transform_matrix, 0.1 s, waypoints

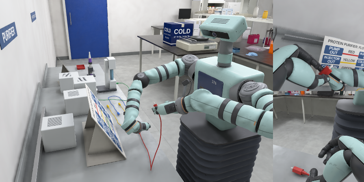R 381 -165 904, -5 -68 -73, -100 8 -1, 16, tips 14 19 91, 14 59 91, 5 36 62. L 419 96 1173, -4 -89 -46, -98 -6 20, 2, tips 14 -29 104, 13 -50 105, 6 -38 54. Base. Camera 775 804 1582, -32 -86 -39, -94 35 1
right matrix: -0.062 -0.997 -0.052 0.381 -0.725 0.081 -0.684 -0.165 0.686 -0.005 -0.728 0.904; gripper: 0.016; thumb: 0.014 0.019 0.091; index: 0.014 0.059 0.091; middle: 0.005 0.036 0.062
left matrix: 0.208 -0.977 -0.044 0.419 -0.455 -0.057 -0.889 0.096 0.866 0.205 -0.456 1.173; gripper: 0.002; thumb: 0.014 -0.029 0.104; index: 0.013 -0.050 0.105; middle: 0.006 -0.038 0.054
base: 0.000 0.000 0.000

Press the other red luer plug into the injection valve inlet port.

right matrix: -0.063 -0.997 -0.047 0.379 -0.726 0.078 -0.683 -0.181 0.685 -0.009 -0.729 0.888; index: 0.014 0.059 0.092
left matrix: 0.218 -0.975 -0.033 0.419 -0.452 -0.071 -0.889 0.096 0.865 0.209 -0.456 1.173; gripper: 0.000; thumb: 0.014 -0.036 0.102; index: 0.014 -0.043 0.103
